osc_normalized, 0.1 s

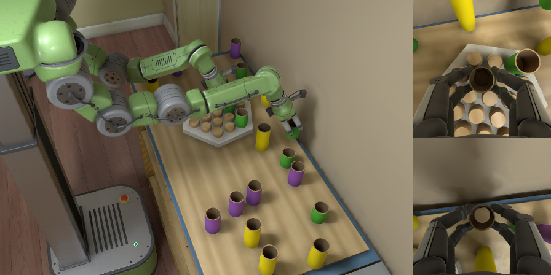R 767 -208 97, 47 -5 -88, -10 -100 0, 29, tips 19 -23 147, 18 23 146, -18 23 146, -18 -22 146. L 603 -4 85, 44 -8 -89, -20 -98 -1, 29, tips 19 22 147, 18 -23 146, -18 -23 146, -18 22 146. Base. Camera 146 -1099 1165, 22 64 -74, 95 -32 0

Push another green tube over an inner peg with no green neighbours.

[0.002, -0.002, 0.006, 0.000, 0.000, 0.000, 0.77, 0.000, 0.000, 0.000, 0.000, 0.000, 0.000, 0.000, 0.000, 0.000, 0.000, 0.000, 0.000, 0.000, -0.001, 0.006, 0.000, 0.000, 0.000, 0.51, 0.000, 0.000, 0.000, 0.000, 0.000, 0.000, 0.000, 0.000, 0.000, 0.000, 0.000, 0.000, 0.000, 0.000, 0.000]
